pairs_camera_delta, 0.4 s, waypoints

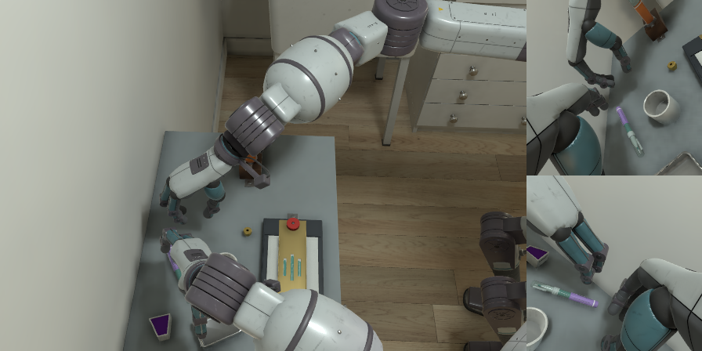R -141 77 1149, -7 62 78, -98 10 -17, 32, tips 21 31 153, 30 84 155, 6 84 154. L -146 212 1049, -28 62 73, 36 77 -52, 119, tips 22 33 140, 29 -147 142, 6 -148 143. Base. Camera 1054, 0 -59 -81

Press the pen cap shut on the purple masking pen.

R: position x=+28 y=-71 z=+14 rotation rx=+1.7 ry=+10.9 rz=+7.3 grip=-1 thumb thumb_x=+0 thumb_y=+0 thumb_z=+0 middle middle_x=+0 middle_y=+0 middle_z=+1 | L: position x=-27 y=-34 z=+60 rotation rx=+0.1 ry=+0.3 rz=+0.4 thumb thumb_x=+0 thumb_y=-13 thumb_z=+6 index index_x=+0 index_y=+11 index_z=+4 middle middle_x=+0 middle_y=+6 middle_z=+1 | base forward=+0 left=+0 turn_left=+0.0
